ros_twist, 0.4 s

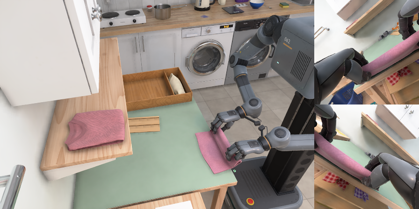R 408 -5 857, 50 4 -87, 87 1 50, 10, tips 17 33 123, 25 60 124, 6 59 124, -14 43 57. L 404 163 860, 50 -3 -87, -87 -3 -50, 10, tips 17 -36 123, 25 -63 124, 6 -62 124, -14 -43 57. Base. Camera 803 715 1699, -10 -76 -64, -98 17 -5

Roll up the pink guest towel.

right_twist: {linear: {x: 0.013, y: 0.000, z: 0.010}, angular: {x: -0.03, y: 0.57, z: 0.01}}
right_gripper: {position: 0.000}
right_thumb: {thumb_x: 0.000, thumb_y: 0.003, thumb_z: -0.003}
right_index: {index_x: 0.000, index_y: 0.000, index_z: 0.000}
right_middle: {middle_x: 0.000, middle_y: 0.000, middle_z: 0.000}
right_ring: {ring_x: 0.000, ring_y: 0.000, ring_z: 0.000}
left_twist: {linear: {x: 0.009, y: -0.004, z: 0.007}, angular: {x: -0.01, y: 0.58, z: -0.03}}
left_gripper: {position: 0.000}
left_thumb: {thumb_x: 0.001, thumb_y: -0.003, thumb_z: -0.001}
left_index: {index_x: 0.000, index_y: 0.000, index_z: 0.000}
left_middle: {middle_x: 0.000, middle_y: 0.000, middle_z: 0.000}
left_ring: {ring_x: 0.000, ring_y: 0.000, ring_z: 0.000}
cmd_vel: {linear: {x: 0.000, y: 0.000}, angular: {z: 0.000}}
